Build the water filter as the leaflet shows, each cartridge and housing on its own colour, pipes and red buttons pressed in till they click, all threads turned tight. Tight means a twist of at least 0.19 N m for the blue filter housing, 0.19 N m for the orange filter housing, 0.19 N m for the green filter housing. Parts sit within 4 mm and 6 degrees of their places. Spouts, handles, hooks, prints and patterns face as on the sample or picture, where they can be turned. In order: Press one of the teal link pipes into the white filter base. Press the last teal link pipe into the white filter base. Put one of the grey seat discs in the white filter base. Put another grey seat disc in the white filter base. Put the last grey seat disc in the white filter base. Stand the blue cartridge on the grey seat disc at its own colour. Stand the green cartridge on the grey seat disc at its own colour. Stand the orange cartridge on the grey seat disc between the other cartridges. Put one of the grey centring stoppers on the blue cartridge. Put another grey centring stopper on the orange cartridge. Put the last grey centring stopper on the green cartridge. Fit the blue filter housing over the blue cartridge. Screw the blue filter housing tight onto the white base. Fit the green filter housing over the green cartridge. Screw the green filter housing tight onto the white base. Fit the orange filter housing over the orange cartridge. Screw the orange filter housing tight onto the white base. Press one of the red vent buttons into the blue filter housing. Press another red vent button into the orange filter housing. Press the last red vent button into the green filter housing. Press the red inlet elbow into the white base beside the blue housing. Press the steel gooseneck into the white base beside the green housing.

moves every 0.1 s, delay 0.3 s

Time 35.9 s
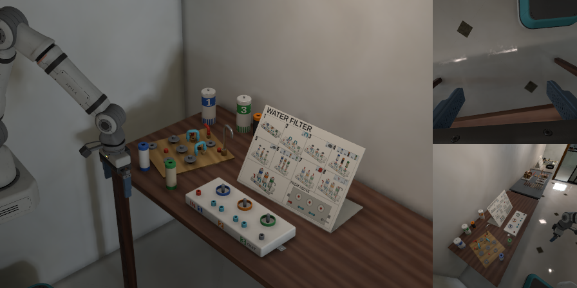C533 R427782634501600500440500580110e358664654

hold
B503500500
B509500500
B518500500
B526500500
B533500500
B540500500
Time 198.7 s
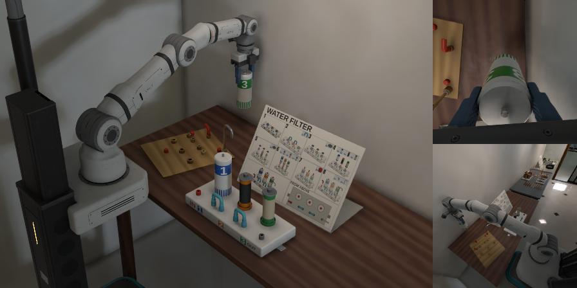C533 R529784817500600500573500568059e469722747

R503472462500490500500
R503477453500488500500
R504481450500487500500
R505482450500486500500
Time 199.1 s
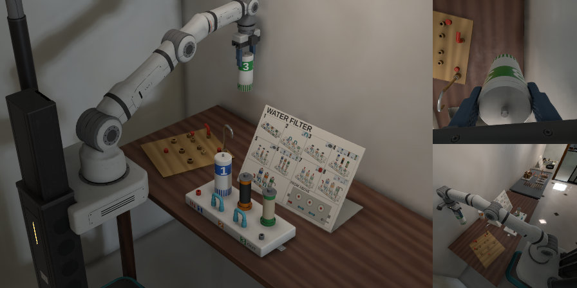C533 R530764813500600500570500571059e468714743

R505482449499486501500
R504481449499486501500
R504482449500486500500
R504482449500486500500
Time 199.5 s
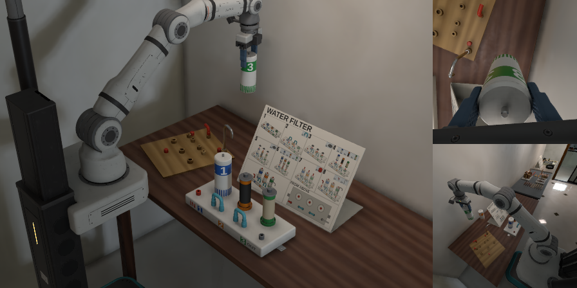C533 R532756791500600501555499584059e464691727

R504482449500487500500
R505485449500486500500
R505489448499486500500
R505496447499486500500
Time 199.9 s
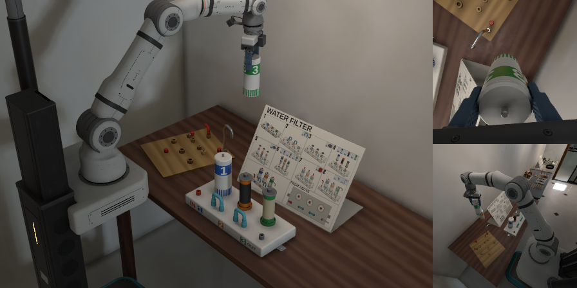C533 R533748769500600500536500593059e460679713

R505503447500485501500
R505508447500485501500
R505510448499486500500
R504512448499486500500
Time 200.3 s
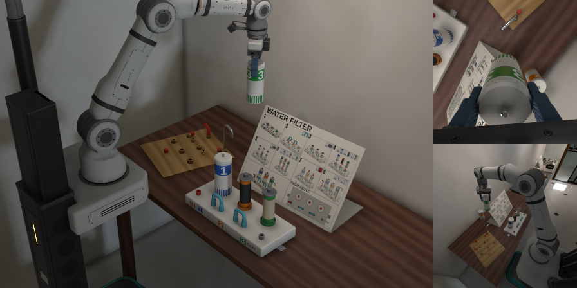C533 R536744746500600500515500599059e455672701

R504513448500486500500
R505513448500486500500
R505513449500486500500
R505512449500486500500
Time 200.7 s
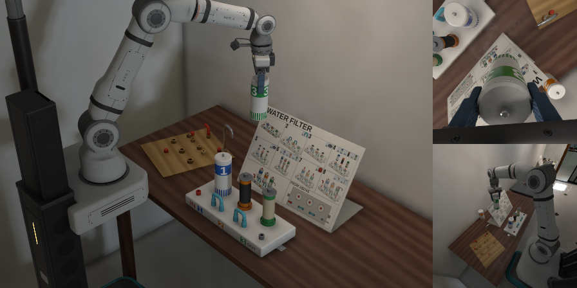C533 R538748723500600500493500600059e453668691

R504512448500486500500
R504513448500486500500
R505513449499486500500
R505513449499485500500
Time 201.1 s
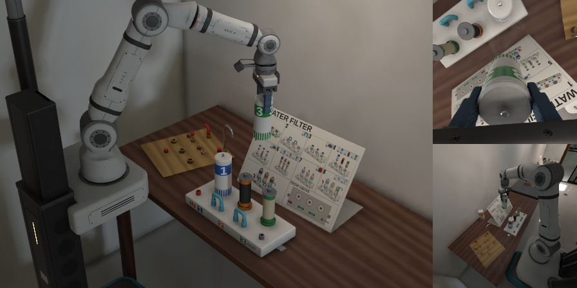C533 R540754701500600501472499596059e453667683

R505513449500485500500
R504513450500486500500
R504513453500488500500
R504511463500490500500
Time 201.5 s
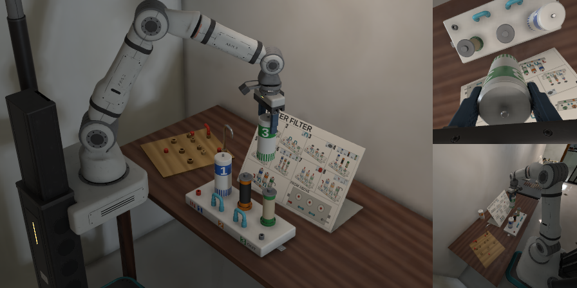C533 R542760678500600500452500588059e455668676

R503509474499493500500
R501505486499496500500
hold
hold
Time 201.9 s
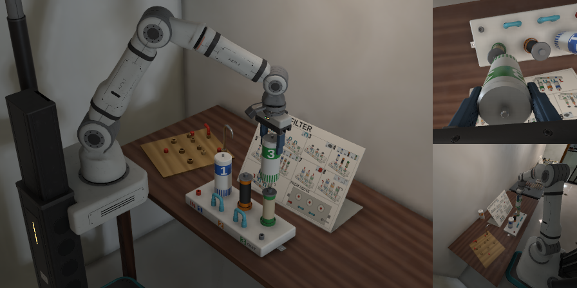C533 R544766658500600501436499577059e459670668

hold
R500504499
R500510498
R500521499
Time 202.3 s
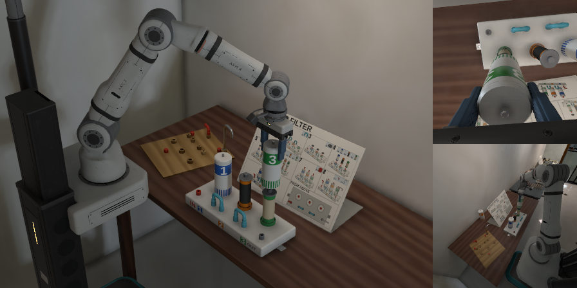C533 R544767654500600500434500575059e460671667

R499531500
R499536500
R500537500
R500537500
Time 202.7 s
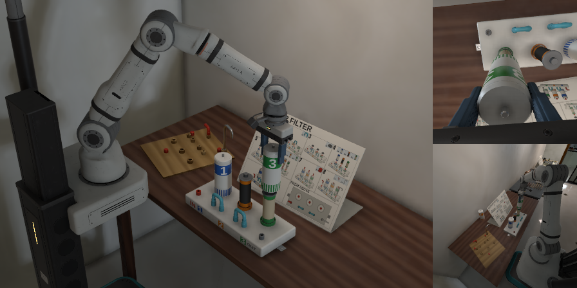C533 R544772654500600500434500575059e462672666

R500535500
R499530500
R499524500
R500518500
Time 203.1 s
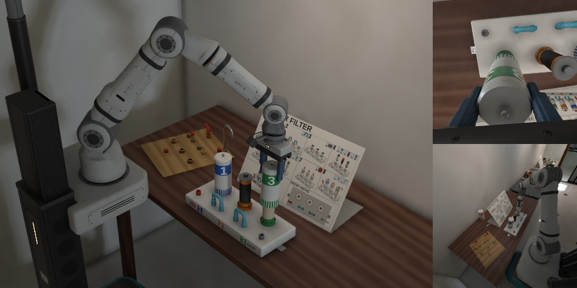C533 R544789654500600500434500575059e469677665

R500513500
R500510500
R499507500
R499504500
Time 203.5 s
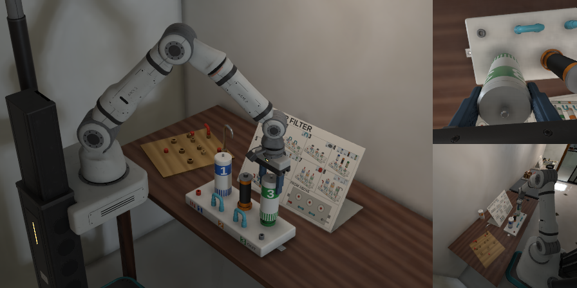C533 R544800654500600500434500575059e474681665

R500501500
hold
hold
R503500501500520500500
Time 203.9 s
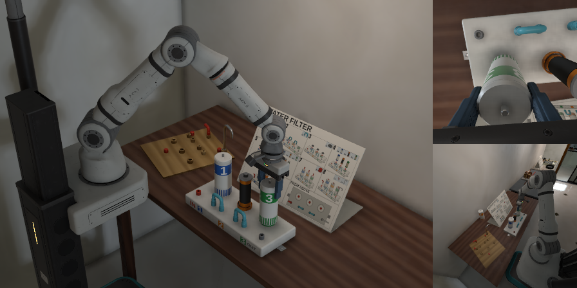C533 R543803654500600500434500575059e475682664

R503500501500541500500
R502500501500550499500
R502500501499551500500
R502500501499550500500
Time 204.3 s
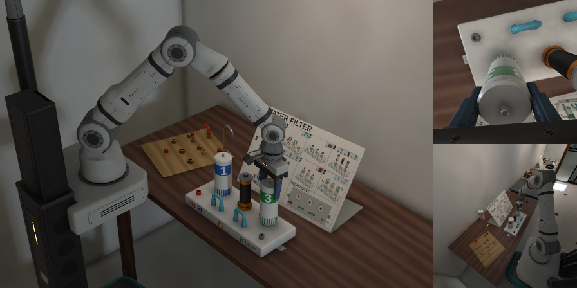C533 R543803654500600500450500587059e476682664

R502500501499550500500
R502500501498550500500
R502500501498551500500
R502500501498551500500
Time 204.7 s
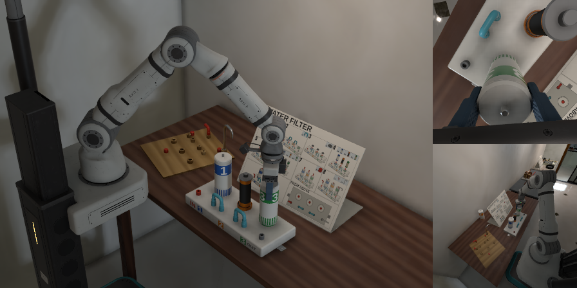C533 R543804654500600501523499597059e476682664

R502500501498550501500
R502500501498550501500
R502500501498550501500
R503500501498550501500
